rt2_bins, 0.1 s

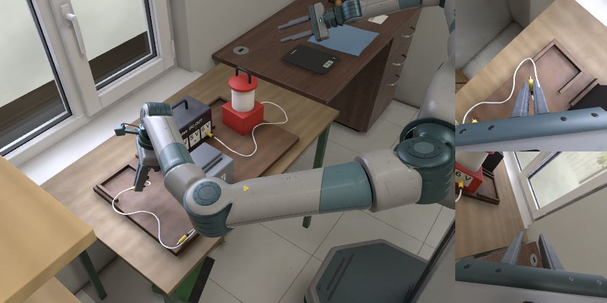R 725 -387 981, 84 37 -40, 54 -46 70, 39. L 755 417 836, 22 26 -94, 77 -64 0, 10. Base. Camera 64 918 1741, 42 -59 -69, -82 -57 -2

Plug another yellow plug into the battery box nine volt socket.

0 128 128 128 128 128 128 178 126 126 130 128 128 113 255 128 128 128
